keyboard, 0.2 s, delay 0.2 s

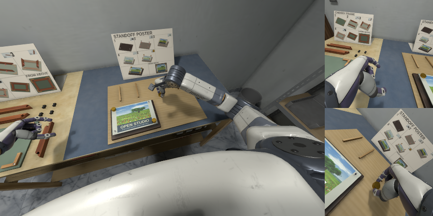R -12 491 435, 0 100 0, -49 0 87, 11, tips 15 28 124, 16 62 126, 6 44 63, -10 42 56, -22 42 51. L -485 435 190, 48 77 42, 66 0 -75, 38, tips 11 -9 124, 21 -88 125, 5 -36 72, -9 -34 63, -20 -35 59. Base. Head -15 56. Camera 585, 0 83 56, 100 0 0

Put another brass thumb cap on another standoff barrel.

R> a11 f3 s4 x11 L> x1
